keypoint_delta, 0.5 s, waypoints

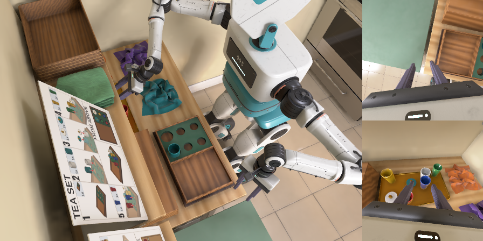R -273 1104 761, -71 70 -8, -11 0 99, 60. L 261 1071 301, -19 97 -18, -69 0 72, 50. Base. Camera 1230, 2 87 49, 100 -3 0

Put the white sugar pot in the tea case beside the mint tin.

R411546496494499509503499510 L500500500 B500500500
